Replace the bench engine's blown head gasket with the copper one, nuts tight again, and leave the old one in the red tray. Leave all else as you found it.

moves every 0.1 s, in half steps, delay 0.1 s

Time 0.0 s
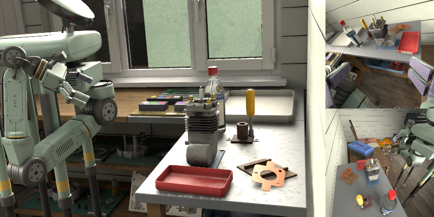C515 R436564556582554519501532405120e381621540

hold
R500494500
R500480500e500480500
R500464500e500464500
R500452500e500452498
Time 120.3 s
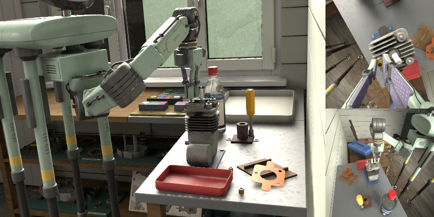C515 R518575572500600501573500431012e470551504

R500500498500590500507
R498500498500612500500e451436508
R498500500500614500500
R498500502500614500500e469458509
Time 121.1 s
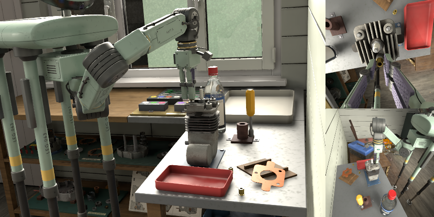C515 R518575572500600500441500420019e460537506

R503500504500616500500e504502499
R502500502500614500500e502500502
R504500501500614500500e506506499
R504500501500614500500e506502501
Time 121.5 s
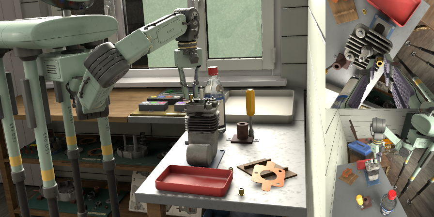C515 R518575573500600500401500490019e460537507

R504500501500616500500e500496502
R504500499500616500500e500498500
R504500497500618500500e500500500
R505500495500614500500e498496500
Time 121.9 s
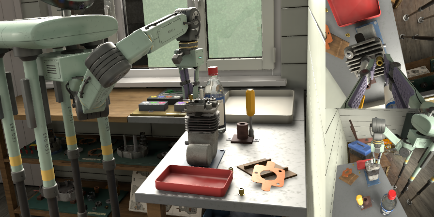C515 R519575573500600500426500567019e461537507

R503500495500608500500e496498501
R502500498500568500500
R500500500500528500500
hold
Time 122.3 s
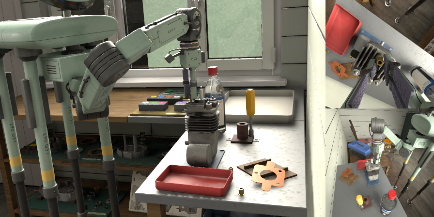C515 R519575572500600500479500598019e460536507

R500500500
R500500500500492500490
R500500502500456500500
R499500504500416500500
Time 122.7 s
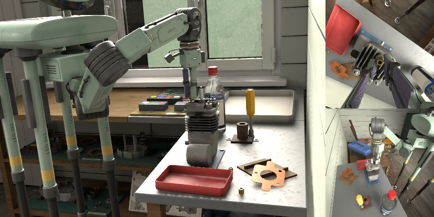C515 R519575572500600500474500597016e461536507

R497500505500394500500e545560487
R496500503500388500500e525534494
R496500503500384500496e508510499
R496500501500384500500e500502500
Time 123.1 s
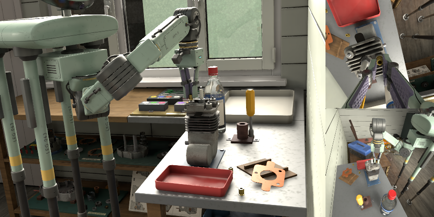C515 R519575573500600500415500552012e468546505

R496500501500384500500e500504498
R496498499500386500500e498500498
R496498499500386500500e496498499
R495498497500382500500e490490500
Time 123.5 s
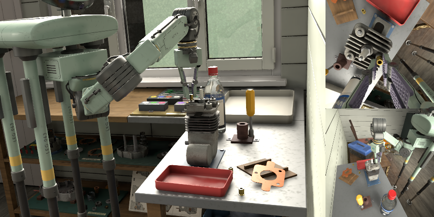C515 R518575573500600501404500472012e468546505

R497498496500384500500e492494499
R497498494500382498500e496500499
R499498494500384498500e496502499
R499498494500386498500e496500499
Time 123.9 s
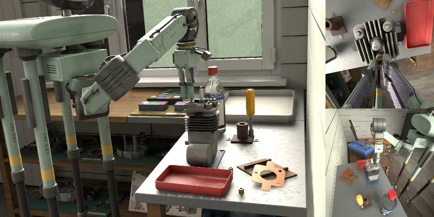C515 R517575572500600501457501410012e466546505

R501498496500384500500e492494499
R501498496500382500500e502504500
R501500496500386498500e516524498
R503500495500394498500e516522498
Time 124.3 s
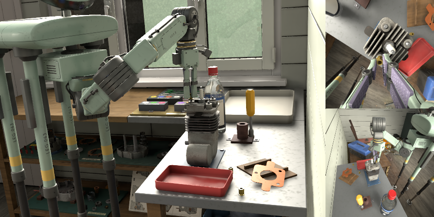C515 R517574571500600501538501407012e466546504

R501500496498430500500
hold
R500500500500496500500
hold
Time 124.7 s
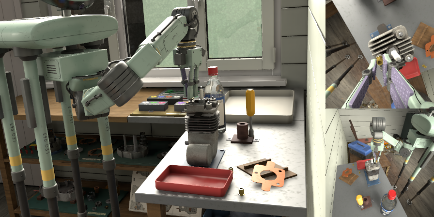C515 R517574571500600500572500430012e468550504

R500498500
R500484500e497486505
R500468500e497478509
R500452500e500472512
R499448504500508500500e498466514
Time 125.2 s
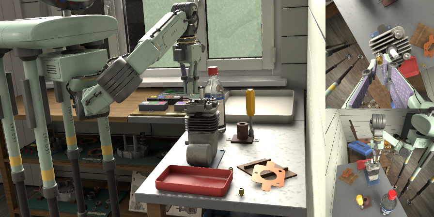C515 R517570571500600500571500430012e468547505

R488454526500544500500e485440523
R479470548500584500500e466420530
R474492557500608500500e453412534
R478514552502614500500
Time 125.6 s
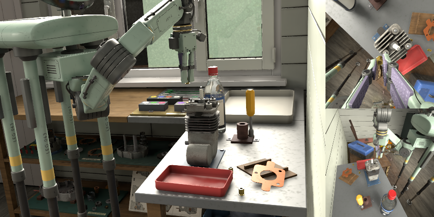C515 R514562577500600500538500408012e465535509

R481534545502620500500e473458520
R482550541502622500500e495486509
R483564537502620500500e509502503
R485578533502620500500e510504500
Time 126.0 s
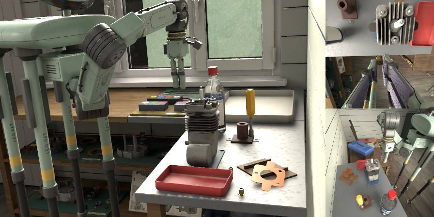C515 R510570587500600500455500411012e459525514

R486592528502618500500e512508500
R490604524502620500500e518512499
R491618520502620500500e539538490
R494624515502614500500e558568481
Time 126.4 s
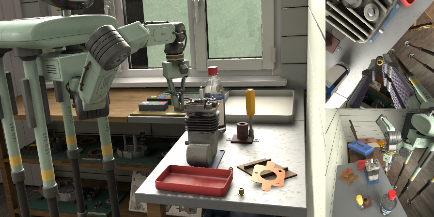C515 R507590592500600500403500476012e462527514

R496628511502606500500e567592477
R497622507500594500500e565602478
R497604505500576500500e550586486
R499588504500562500500e532552495
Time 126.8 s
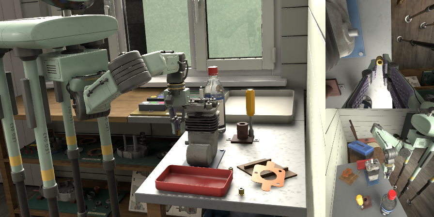C515 R506616595499600500411499546012e475543510

R500562502500536498500
R500542500
R500520500
hold
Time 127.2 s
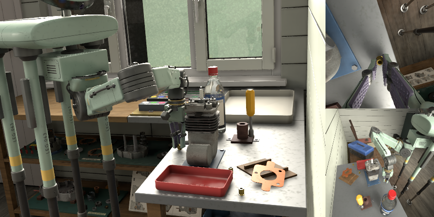C515 R506628595500600500423500564013e480551510

hold
R500500500
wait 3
R500500500500500500540
R500500500500500500540
R500500500500500500540
R500500500500500500540
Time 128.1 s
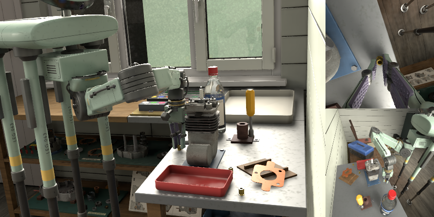C515 R506628595500600500423500564016e480551510

R500500500500500500540
R500500500500500500540
R500500500500500500540
R500500500500500500540
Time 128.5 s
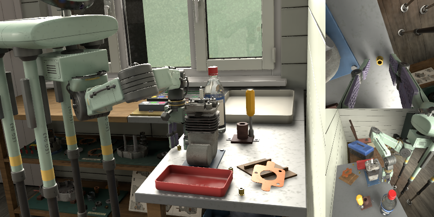C515 R506628595500600500423500564049e480551510

R500500500500500500540
R500500500500500500540
R500500500500500500540
R500500500500500500536
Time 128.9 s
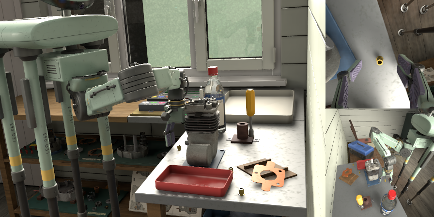C515 R506628595500600500423500564084e480551510

hold
hold
hold
hold
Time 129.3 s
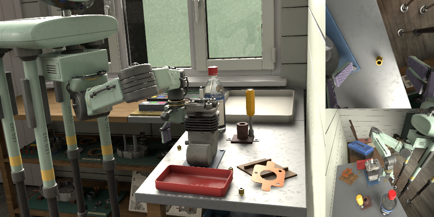C515 R506629595500600500423500564115e480552510

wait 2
R505496495
R505482495
R506464497
R504442501497486496500e497502496
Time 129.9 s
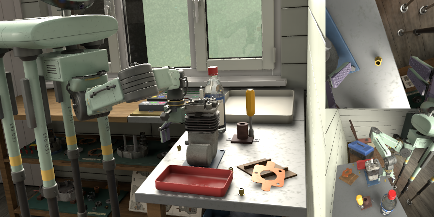C515 R505628595500600500423500564118e479551510

R499426506497470492500e504510499
R495410509494456489500
R497392507490444485500
R500388500487436484500
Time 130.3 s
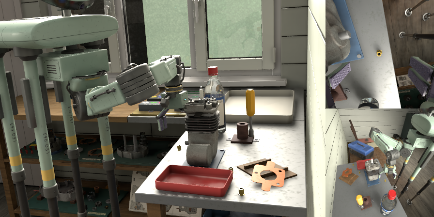C515 R505610596506600498411506544120e479549510

R505386493483428484500
R509388482479420485500e487470506
R514394475473416484500e484470504
R520406462469414483500e483486497
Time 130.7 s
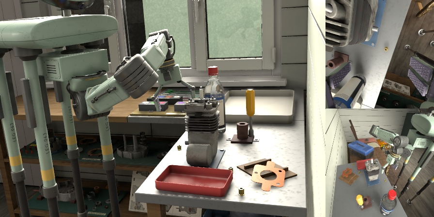C515 R506590595518598494402518499120e478546511

R527420453465410483500e472490488
R532442442461414486500e448486480
R535458436458416488500e433488472
R539484427454420489500e424500465
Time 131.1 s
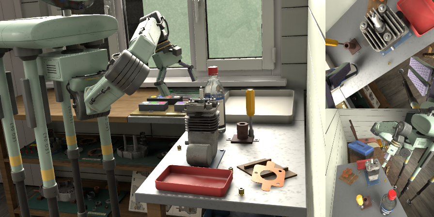C515 R512573586536593489425521437120e471543508

R545510422454426489500e435530459
R543540441469452493500e466550467
R543562467e495548481
R536562484496496499500
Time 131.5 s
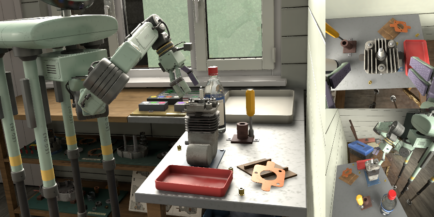C515 R520574571549586484466502406120e459548501

R525546494
R514528496
R506512499
hold
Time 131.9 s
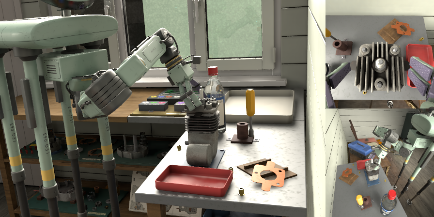C515 R526584569549585483468500405120e461554499

hold
R500500500500500500462
hold
hold
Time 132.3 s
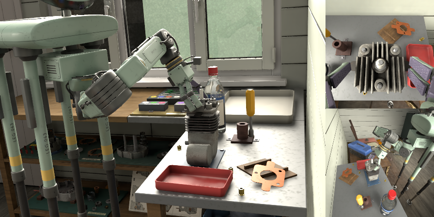C515 R526584569550585483468500405116e461554499

hold
hold
hold
hold
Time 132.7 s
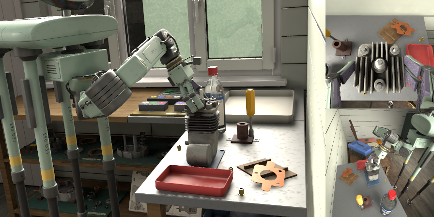C515 R526584569550585483468500405102e461554499

hold
hold
R500494500
R500484500
R500472500
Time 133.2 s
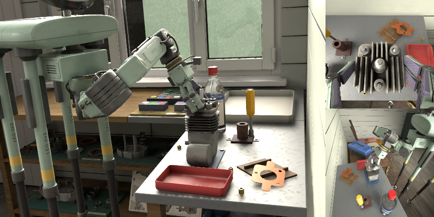C515 R526584569549585483468500405102e461554499

R500462500
R500454500
R500442502
R499436518e509458519
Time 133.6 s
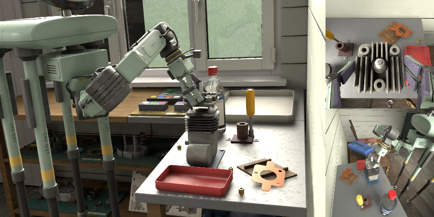C515 R526577569549585483468500405102e461551500

R497436543e523444533
R496456576e542436548
R496488602e558438560
R494520616e565442569
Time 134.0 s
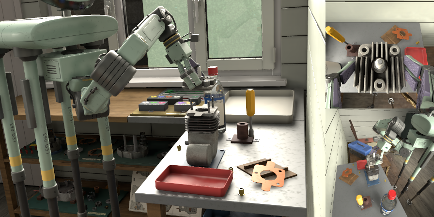C515 R526566577549585483468500405101e466541507

R493542614e578464571
R493566600e589498565
R495584584e590522559
R496602567e589546551
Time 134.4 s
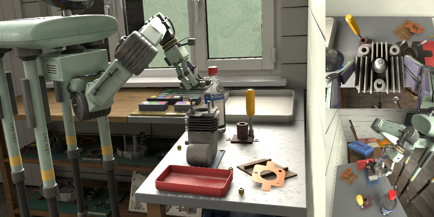C515 R524574600550585482467499405101e482533522

R496612553
R496616539
R496618529
R497608517
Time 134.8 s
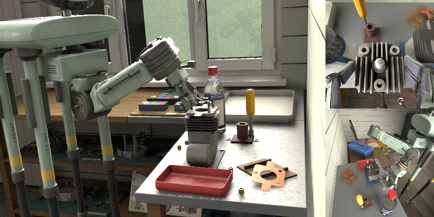C515 R524597612550585483467500405101e497541533

R498598510
R497586505e524532512
R498572502e520530509
R498554500e515524504
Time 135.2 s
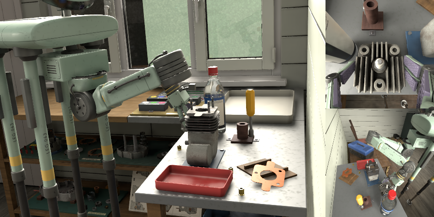C515 R523618615550585483468500405101e504548537

R498538500e511518504
R498524500e507510503
R498516500e504508501
R498510500e504508501
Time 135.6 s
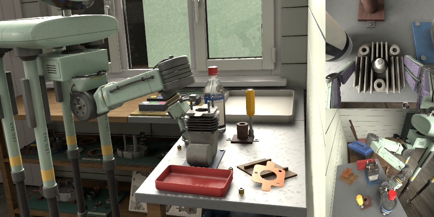C515 R523627615550585483468500405101e507552539

R500502500e502504500
Re500500498
hold
R500502500500500500518
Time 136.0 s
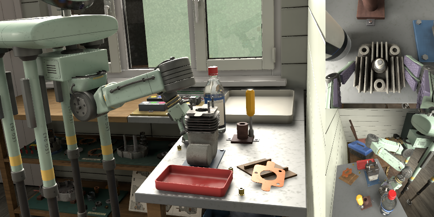C515 R523628615550585483468500405101e507553539

hold
R500500500
hold
hold
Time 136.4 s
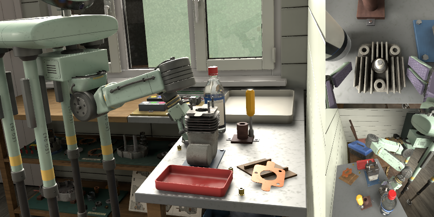C515 R523629615550585483468500405119e507553539

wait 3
R500498500
R498488500
R494474501
R490458504
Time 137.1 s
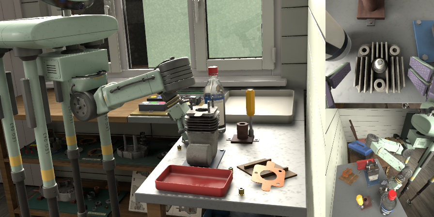C515 R523628615550585483468500405120e507553539

R488448504
R486442504e486468498
R486442504e486468498
R492462503e491482497
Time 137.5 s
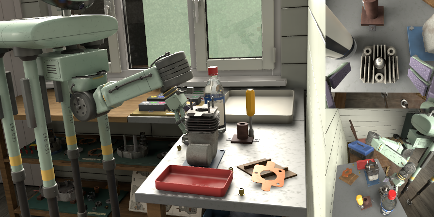C515 R521617616550585483468500405120e505548538

R498486500e496492499
hold
R500500500
R500498500500500500460
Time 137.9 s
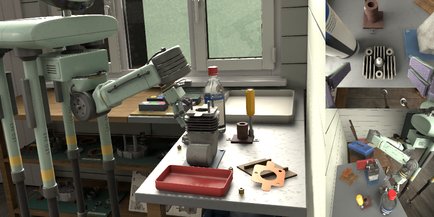C515 R520612616550585483468500405120e503545538

R500478500507510503460
R500452498513524506460
R501428494518540509460
R504410489522552511460
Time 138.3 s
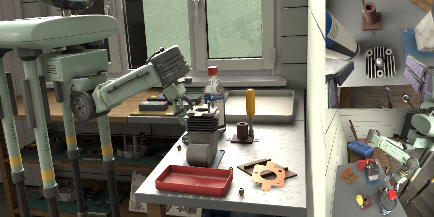C515 R520608616547587483461503408105e502545537

R509402480524564512460e474470486
R513398470525578514460e468462487
R520410456521584515460e468464487
R528424443517590516467e465468485
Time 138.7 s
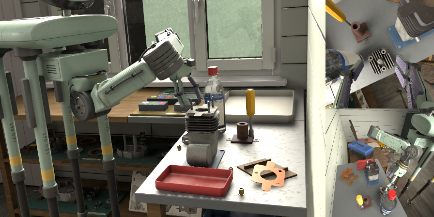C515 R521588612530594481424511436068e497539534

R534446430510590515500e467474483
R538464421506590513500e469478483
R538490421502584512500e477486485
R535514428498576510500e486496488
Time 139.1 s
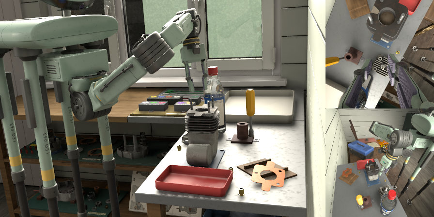C515 R528575598506598479400505496035e490534530

R522538448495550507500e492508487
R508552470e497518482
R498552486e499520482
R495540491500498500500e498516484
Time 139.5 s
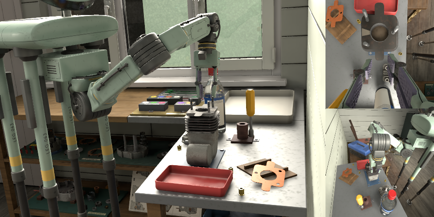C515 R533582587492597477406500533036e488535527

R497522496
hold
hold
hold
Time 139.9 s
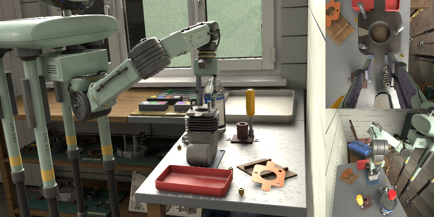C515 R532587586492597477405500532036e488537525

R500500500500500500478
hold
hold
hold
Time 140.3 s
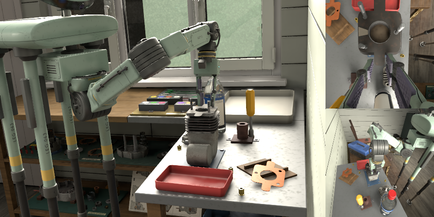C515 R532587586492597477405500532025e488537525

hold
hold
hold
hold
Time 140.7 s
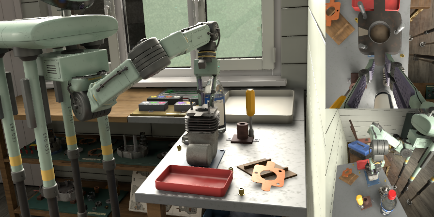C515 R532587586492597477405500532022e488537525

R500498500
R500490500
R500480500
R500470500
R500462500
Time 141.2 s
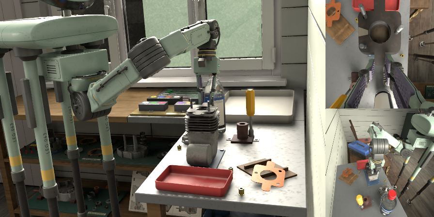C515 R532585586492597478405500532022e488537525

R500454500
R495448493500492500500e486478504
R484442474500476500500e472484486
R470450448500462500500e458500462
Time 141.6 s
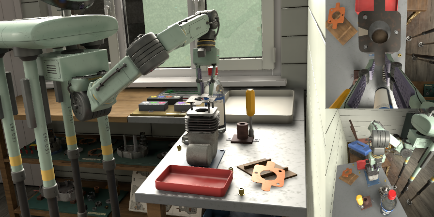C515 R532575585493597478404500528022e485533525

R455468422502458500500e438518437
R445490407502460500500e420526425
R440504398500460502500e403532422
R437514396500456502500e391538426
